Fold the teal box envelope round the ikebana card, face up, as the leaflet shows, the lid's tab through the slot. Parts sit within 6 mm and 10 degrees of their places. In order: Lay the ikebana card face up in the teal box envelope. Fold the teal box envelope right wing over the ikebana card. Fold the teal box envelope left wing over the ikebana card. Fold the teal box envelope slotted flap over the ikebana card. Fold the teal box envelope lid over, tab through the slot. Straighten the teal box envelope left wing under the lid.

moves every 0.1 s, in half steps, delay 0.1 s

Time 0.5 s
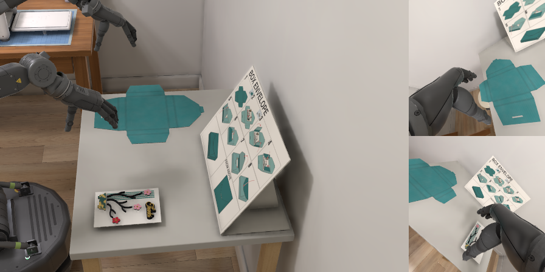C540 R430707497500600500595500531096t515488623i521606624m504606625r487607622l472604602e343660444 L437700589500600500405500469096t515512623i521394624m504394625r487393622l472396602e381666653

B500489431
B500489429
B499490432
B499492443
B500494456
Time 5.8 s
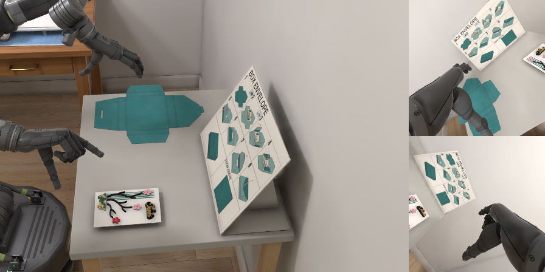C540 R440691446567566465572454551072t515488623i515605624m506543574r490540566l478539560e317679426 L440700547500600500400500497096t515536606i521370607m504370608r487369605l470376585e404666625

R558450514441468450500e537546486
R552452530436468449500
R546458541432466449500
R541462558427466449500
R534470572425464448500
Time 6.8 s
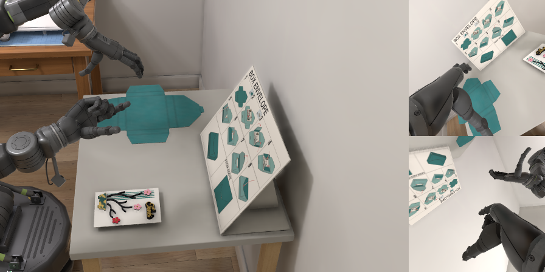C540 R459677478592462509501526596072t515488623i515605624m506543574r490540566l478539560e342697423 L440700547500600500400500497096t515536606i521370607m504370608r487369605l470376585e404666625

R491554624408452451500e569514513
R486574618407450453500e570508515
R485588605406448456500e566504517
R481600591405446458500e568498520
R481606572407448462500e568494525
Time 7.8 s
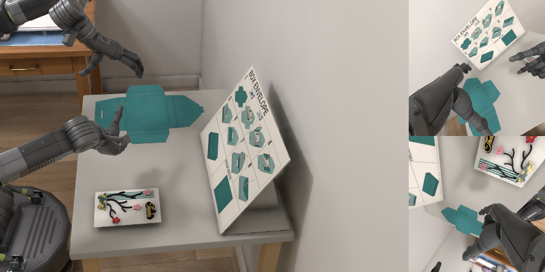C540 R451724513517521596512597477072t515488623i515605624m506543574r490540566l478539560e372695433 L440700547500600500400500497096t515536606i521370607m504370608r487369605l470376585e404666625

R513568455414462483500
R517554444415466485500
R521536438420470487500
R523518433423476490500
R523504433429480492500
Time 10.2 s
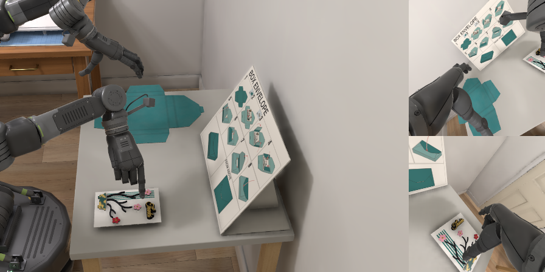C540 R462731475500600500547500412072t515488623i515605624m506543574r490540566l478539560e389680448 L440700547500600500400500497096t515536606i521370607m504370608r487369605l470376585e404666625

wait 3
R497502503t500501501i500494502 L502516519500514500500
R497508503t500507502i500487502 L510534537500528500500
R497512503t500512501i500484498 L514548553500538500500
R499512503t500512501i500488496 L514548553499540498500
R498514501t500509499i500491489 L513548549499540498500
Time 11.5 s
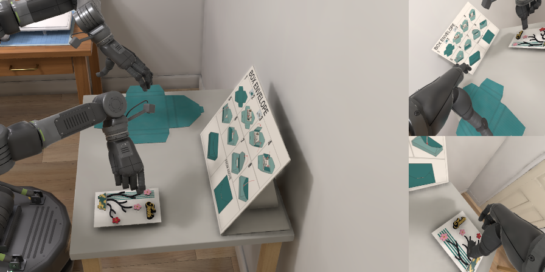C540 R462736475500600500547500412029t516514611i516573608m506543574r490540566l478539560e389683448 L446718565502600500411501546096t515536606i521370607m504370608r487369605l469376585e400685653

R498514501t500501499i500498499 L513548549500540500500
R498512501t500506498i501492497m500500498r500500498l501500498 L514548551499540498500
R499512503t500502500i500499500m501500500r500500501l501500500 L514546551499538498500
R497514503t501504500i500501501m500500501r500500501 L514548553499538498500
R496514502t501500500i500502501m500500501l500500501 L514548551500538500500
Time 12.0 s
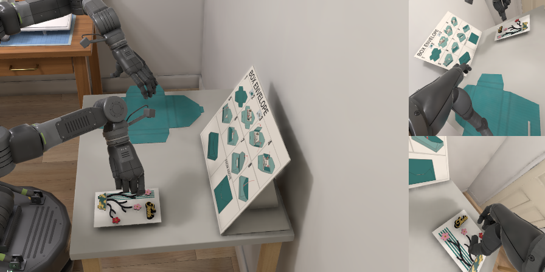C540 R462740475500600500547500412018t516522607i517567607m507543574r490540566l479539559e389684448 L449730577502600500430502571096t515536606i521370607m504370608r487369605l469376585e394695664

R498514501t501502499i500502500 L515548550500540500500
R498514501t500501500 L514548551500540500500
R498516501t500501500 L515546550499540498500
R498524501499498498500 L514548551499540498500
R498534501 L514548546499538498500
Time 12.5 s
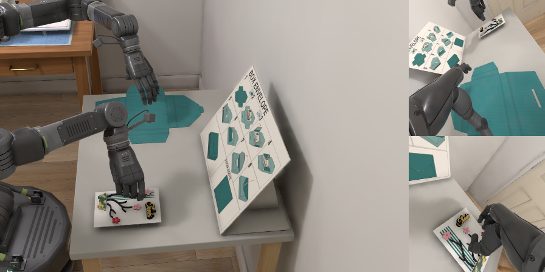C540 R462744476500600500547500412017t517524606i517570607m506543574r490540566l479539560e390686448 L453742588502600499456502590096t515536606i521370607m504370608r487369605l469376585e391704668

R498540501 L512550538500534500500e500524496
R498538501 L509548526500528500500
R497526499 L507550510500518500500
R497510499 L504546498
L501532493
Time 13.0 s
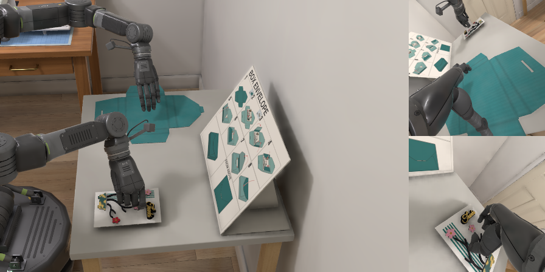C540 R462753475500600500548500412017t517524606i517570607m506543574r490540566l479539560e390690448 L456754595502600498478503598096t515536606i521370607m504370608r487369605l469376585e391710667

hold
hold
hold
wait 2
L496496502
L496494502
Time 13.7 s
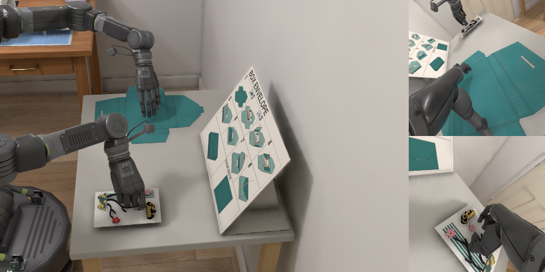C540 R462753475500600500548500412017t517524606i517570607m506543574r490540566l479539560e390690448 L456757594502600498478503598096t515536606i521370607m504370608r487369605l469376585e391711666

hold
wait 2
R500498500
R499502498
R501506497
R501510497
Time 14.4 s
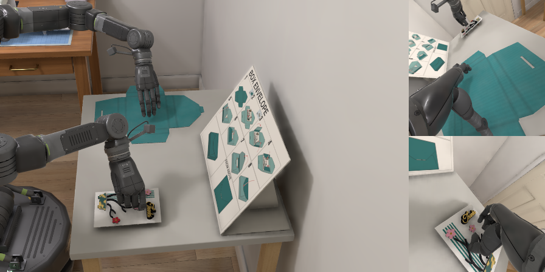C540 R463753475500600500548500412017t517524606i517570607m506543574r490540566l479539560e390690448 L456757594502600498478503598096t515536606i521370607m504370608r487369605l469376585e391711666

R502510499500502500500
R502510499
R502508499
R499508498
R497508499
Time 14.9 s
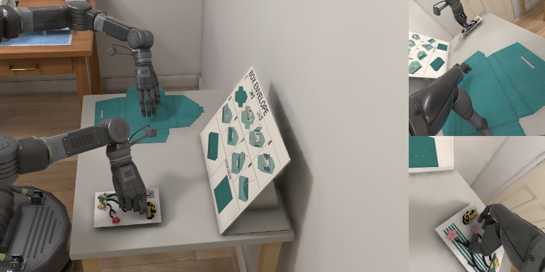C540 R463756475500600500547500412017t517524606i517570607m506543574r490540566l479539560e391691448 L456757594502600498478503598096t515536606i521370607m504370608r487369605l469376585e391711666

R498510501
R498512501
R498512501
R498510501
R498498501
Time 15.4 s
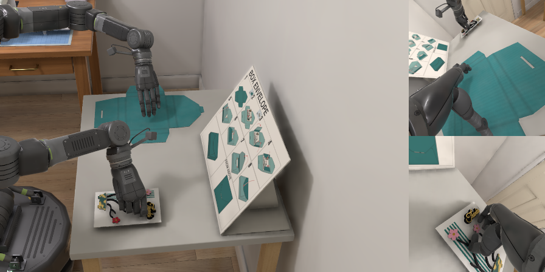C540 R463758475501600500547500412017t517524606i517570607m506543574r490540566l479539560e391692448 L456756594502600498478503598096t515536606i521370607m504370608r487369605l469376585e391711666

hold
hold
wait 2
Rt500500501
Rt500504500i500496500
Rt500505500i500495500
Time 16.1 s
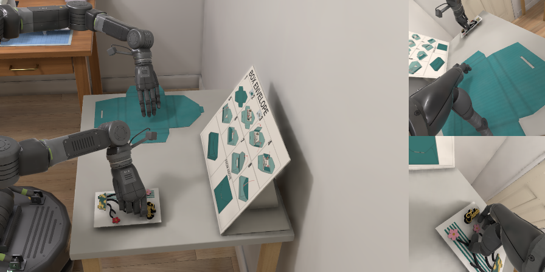C540 R463758475500600500547500412017t517524606i517570607m506543574r490540566l479539560e391692448 L456757594502600498478503598096t515536606i521370607m504370608r487369605l469376585e391711666

R497498499t501504500
Ri501495500
Rt501502500i501495500
Rt500502500
Rt500503500i500501500
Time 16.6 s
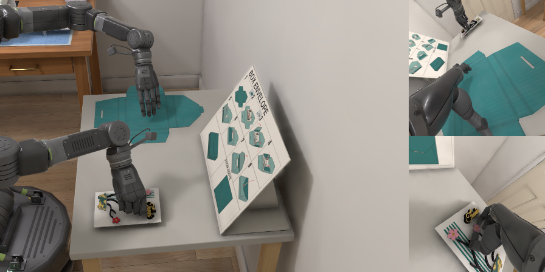C540 R463758474500600500547500412008t518529607i518562608m506543574r490540566l479539560e391692448 L456757594502600498478503598096t515536606i521370607m504370608r487369605l469376585e391711666

Rt500500499i500499499
R498500501t500502498i500496498m500500498r500500498l500500499
Rm500500497r500500497l500500497
R498500501t500503499m500500497
Rt500503499i501495499m500500497r500500497l500500497
R498502501t500504498i501494498m500500497r500500497
Rm500500497r500500497l501501498
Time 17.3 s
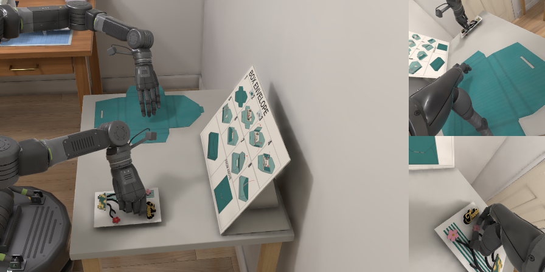C540 R463758474500600500547500412007t518530606i518562608m506543570r490540562l479539556e391692448 L456756594502600498478503598096t515536606i521370607m504370608r487369605l469376585e391711666

R498500501t500505497i501493497m500500497r500500497l501501498
hold
Ri501492497m500500497r500501498l500500498
hold
hold
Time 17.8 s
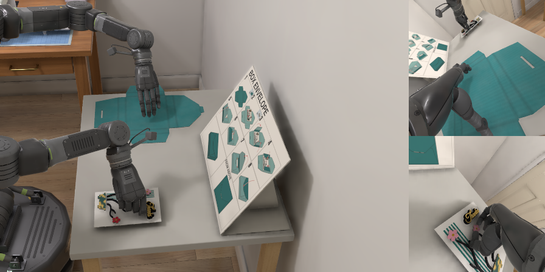C540 R463758475500600500547500412007t517530606i518562608m506544565r491541558l479540553e391692448 L456757594502600498478503598096t515536606i521370607m504370608r487369605l469376585e391711666

Rm500501498r499501498l500501498
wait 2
R498492501m500501499r500501499 L502508499
R499484503 L505516496
R499476507500494500500 L507524495
R497474512500490500500 L505522496
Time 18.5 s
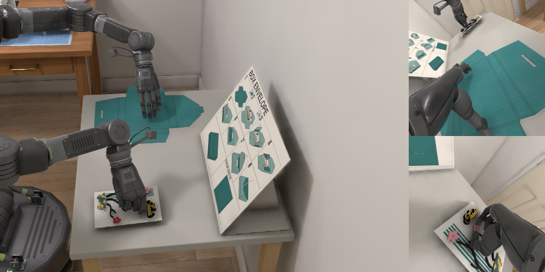C540 R463756475500600500548500412008t517530607i518562608m506545563r490542556l478541551e391691448 L457759593502600498478503598096t515536606i521370607m504370608r487369605l469376585e392712665

R494474516500484500500 L502524499
R494474520500482500500 L499524498
R494474522500480500500 L496516500
R496476526500480500500 L491506500
R494480531500478500500 L478506499
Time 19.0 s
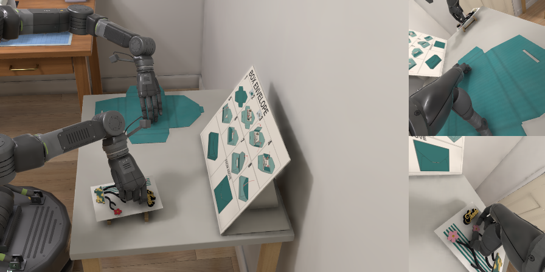C540 R462751480500600500560500420008t517530607i518562608m506545563r490542556l478541551e389689447 L457763593502600498478502598096t514537605i521370607m503369608r487369605l469376585e392714664

R494482540500476500500 L466506497500500500500
R488486558500474500500 L455506496t503499501
R487492575500472500500 L450506496
R486498587500470500500 L450506496t503499501m501502501
R486500592500468500500 L453506497t503499501e481498521
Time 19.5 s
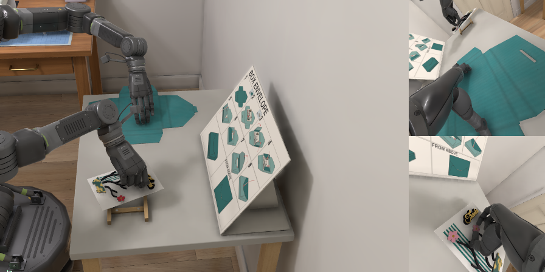C540 R460749494500600500576500435008t517530607i518562608m506545563r490542556l478541551e392688449 L449763592503600499478502598096t514537605i521370607m503369607r487369605l469376585e388714669

R484500592500468500500 L453506497m502502501e481496521
R484500592502468499500 L455506496t503499502
R483500595503468501500 L466506497
R486498592500470500500 L482502499m501502502
R484498592500468500500e529494542 L494490501t504499502
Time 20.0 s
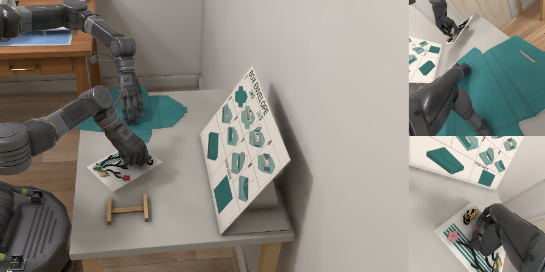C540 R457749515500600500590500456008t517530607i518562608m506545563r490542556l478541551e398688457 L441763591502600499478502598096t514537606i521370607m505369608r487369605l469376585e385713672

R484500592500468500500e528492544 L498474505
R483500590502468499500 L503452527497500503500t503499501m500501501
R483498590502470499500 L507434551497498503500t499500499m499500499
R483500590502470499500 L509434575497496508500t498500499m499499499
R484500592500468500500 L504440583497496508500t498501499
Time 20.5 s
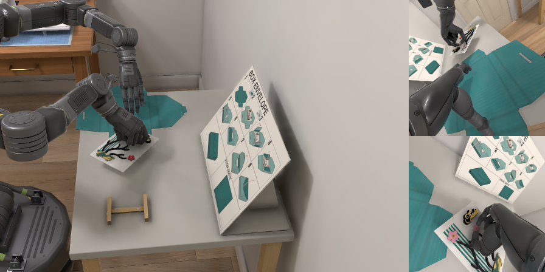C540 R453750537500600500598500481008t517530607i518562608m506545563r490542556l478541551e404687467 L442753599500600497477502597096t517536607i521370607m504370608r487369605l469376585e382709676

R486500592500468500500 L502450595496496511500
R484500592500468500500 L499460603498498510500e467480530
R484500592500468500500 L499468607498496510500e468482527
R483500590500470500500 L497470608498496510500t499500500e471482524
R485500590502470499500 L498470610498496510500
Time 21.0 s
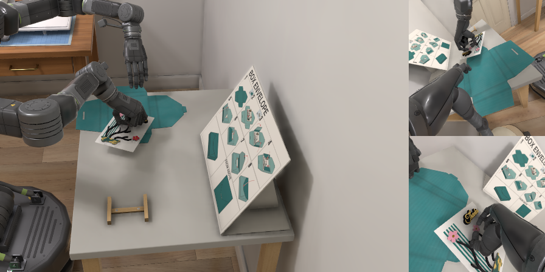C540 R450750559500600499600500507008t517530607i518562608m506545563r490542556l478541551e409687481 L442744623492600494474504596096t516537607i521370607m504370608r487369605l469376585e374705683

R485500590502468499500 L497472604498498510500
R484500588502468499500 L497480567
R484502588502468499500
R484508583502470499500 L498496501
R486516578500472500500
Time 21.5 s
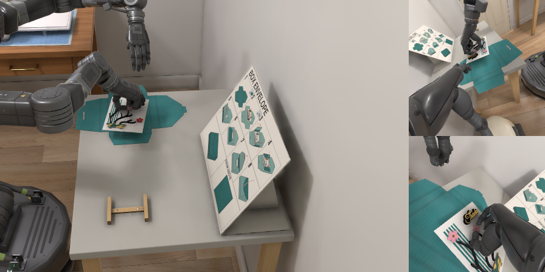C540 R447751581500600500595500532008t517530607i518562608m506545563r490542556l478541551e412689494 L442740637488599493473504596096t515536607i521370607m504370608r487369605l469376585e371704685

R486524574500474500500
R488526567502476499500
R490520542502484499500
hold
hold
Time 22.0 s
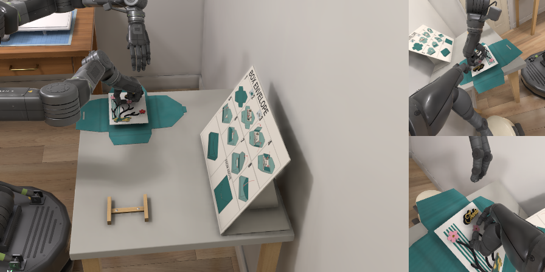C540 R445757594500600500589500546008t517530607i518562608m506545563r490542556l478541551e413693504 L442740637488599493473503596096t515536607i521370607m504370608r487369605l469376585e371704685

R499496498
hold
hold
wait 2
R498498495 L498498496
hold
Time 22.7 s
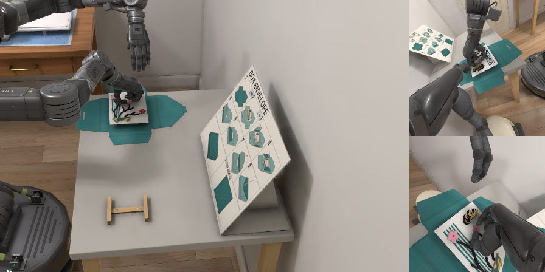C540 R445756594500600500589500546008t517530607i518562608m506545563r490542556l478541551e413693504 L442740637488599493473503596096t515536607i521370607m504370608r487369605l469376585e371704685

hold
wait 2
Lt500498502i499503504m500507503r500501501
Lt501491508i497510510m499539507r499519508l500505505
Lt501484513i495518514m500572490r500567503l503537520
Lt500481513i495519512m502572466r502581476l507573506
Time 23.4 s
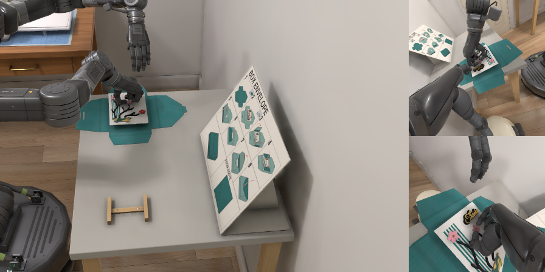C540 R445757593500600500589500546008t517530607i518562608m506545563r490542556l478541551e413693504 L442740637488599493473503596096t515531612i519376613m503396615r487382611l470380590e371704685

Lt500485509i497515508m503545461r503563453l508575472
Lt500491504m502516475r503525460l506544458
hold
Lt500498501l501501491
R499500498 Lt500495502i500502501r500500498l501500494
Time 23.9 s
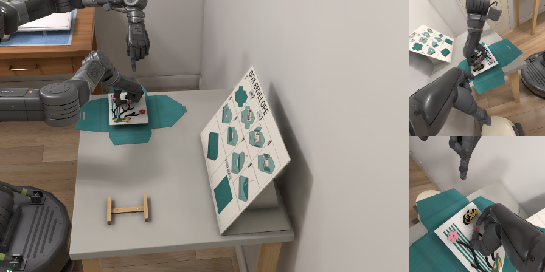C540 R445757593500600500589500546008t517530607i518562608m506545563r490542556l478541551e413693504 L442740637488599493473503596071t515512623i515396624m506457575r490459567l478461564e371704685

R502508499500502500500 L497498493500498500500t500490501i500508501
R504520500 L499498487t500488501i500512501
R503524501500502500500 L500498485t500489500i500512497
R500522500 L500496485t500491496i500511491
R499514498 L500496485500498500500t499489489i500512484
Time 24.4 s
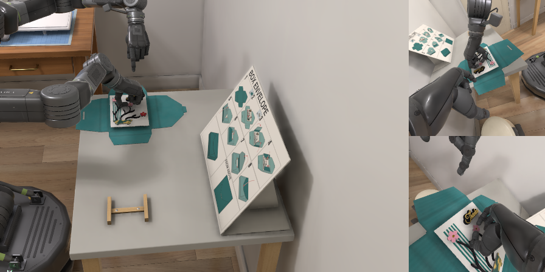C540 R445760594500600500589500545008t517530607i518562608m506545563r490542556l478541551e413695505 L442740635488599493472503596049t516498624i515411624m506457575r490459566l479461560e372704685

R498508496 L500496485t500488483i501511486
L500498485t500491486i501510491
L498498486t501490492i501510497
L498498486t501490497i501510499
L500498485500498500500t501489499i501510500
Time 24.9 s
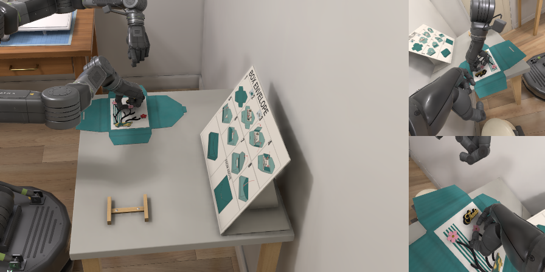C540 R445762594500600500589500545008t517530607i518562608m506545563r490542556l478541551e413696505 L442740632488599493471503596023t516481607i517429608m506457575r490459566l479461560e373704684

L500498485t501492500i500505500
L500498485t501494500i501504500
L500496489i500501500
Lt500502499i501505499m500500499
Lt500503500i500501500m500499500
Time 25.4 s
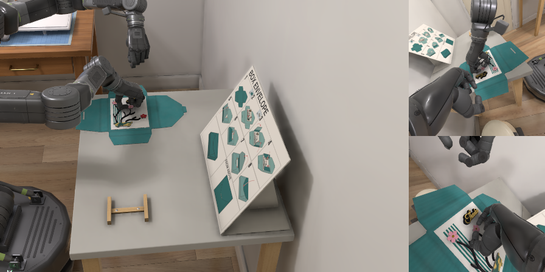C540 R445762594500600500589500545008t517530607i518562608m506545563r490542556l478541551e413696505 L443740630488599493470504595008t518470606i518437608m506457574r490459566l479461560e373704684

Lt500500499
Lt500494498i500504498m500500499r500500499l500499499
R497498499t501503498i501496498 Lt500497500i500499500m500501500r500500501l500499500
R497494499t500499500i500499500 Lt500498500i500502499m500500499r500501500
R499484498i500501500 Lt500501501i499497501m500500501r500500501l500500501
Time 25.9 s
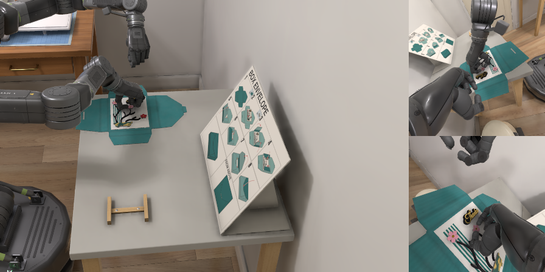C540 R445762594500600500589500545008t517530607i518562608m506545563r490542556l478541551e413696505 L443740630488599492470504595005t517468605i518439607m506457574r490460566l479460559e373704684

R499470498t500498500i500502500
R498460496i500503500m500500501
R497456497m500499505r500498503l501498502
R497464499t500501500m500499506r500498506l500498505
Rm500500506r500499505l500499504
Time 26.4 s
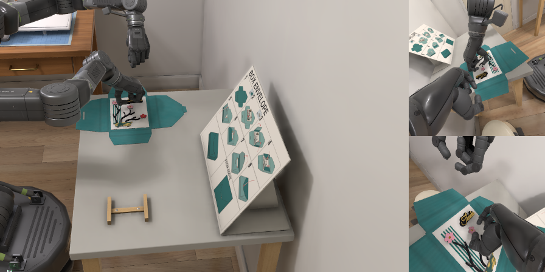C540 R445755593500600500589500545011t517528607i518564608m506545566r490541558l479540552e413691504 L443740630488599492470504595007t517469606i518437607m506457574r490460566l478460560e373704684

Rm500500506r500500503l500500503
Rm500499505r500500502l500501503
Rr500500502
R499496492500498500500t500497500i500503500r500500502l500500502
R501494467498488496500t499492501i499507500m500500501r500500502
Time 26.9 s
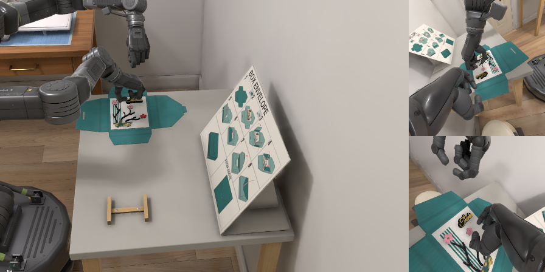C540 R445753593500600500589500545009t518530607i518565608m506543573r490540563l478540558e413691504 L443740630488599492470504595007t517469606i518437607m506457574r490460566l478460560e373704684

R505492437497476493500r500500502l501500501 L499500494503500501500
R504490415495468489500t499495500r500500502l501500501 L508506473505502507500
R502490410497464488500t500499499 L518516451510504513500e551496462
R498490411497464488500l500499501 L525522437512506517500
R496492410496466491500 L527522436512508517500
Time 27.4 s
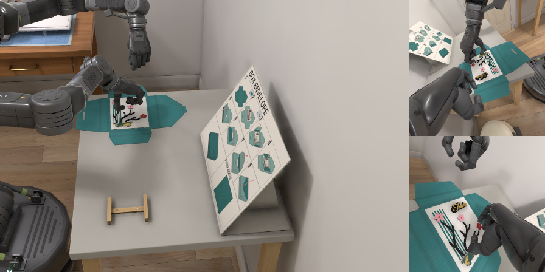C540 R447752578507600498577495563020t517522607i517572608m506543574r490540566l479540559e410689483 L445742624482598497472498596007t517469606i518437607m506457574r490460566l478460560e381704678

R494496411496468491500 L524522435512508517500
R493502409496468491500 L524522435512508517500
R492510412496470491500e460494419 L524522435512506519500
R493518414497472493500 L525524437512506517500
R494524426498478495500 L522526440511506515500
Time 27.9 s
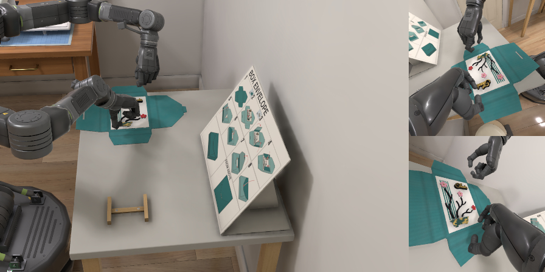C540 R446753557516599498558492581020t517522607i517572608m506543574r490540566l479539560e401688463 L451748610467594507479485597007t517469606i518437607m506457574r490460566l478460560e396704661

R495530439499482494500 L515530445509506511500
R494534461498488496500 L513532451508504508500
R497536479 L510532458505504507500
R498530495 L507534471
R497522499 L502536484501500502500
